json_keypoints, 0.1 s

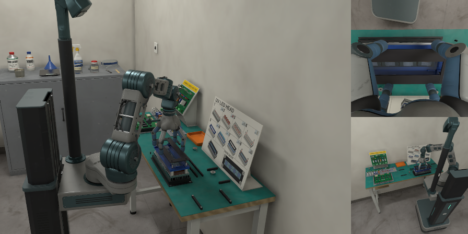R 363 174 114, 0 0 -100, 60 80 0, 125, tips 0 -72 157, 73 0 158, 0 72 158, -72 0 158. Base. Camera 92 -1200 792, 20 91 -36, 98 -20 3
{"arm": {"points": [363.4, 173.5, 234.4, 319.9, 115.4, 114.4, 406.3, 231.8, 114.3], "thumb": [0.0, -72.2, 157.5], "index": [72.8, 0.0, 158.4], "middle": [0.0, 71.8, 158.1], "ring": [-72.3, 0.0, 157.8]}, "base": [0.0, 0.0, 0.000]}

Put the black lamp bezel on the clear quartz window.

{"arm": {"points": [365.3, 172.8, 229.3, 326.2, 120.9, 109.3, 403.9, 225.1, 109.3], "thumb": [0.0, -49.9, 157.7], "index": [37.6, 0.0, 157.1], "middle": [0.0, 36.4, 156.0], "ring": [-36.4, 0.0, 155.6]}, "base": [0.1, 0.0, 0.000]}
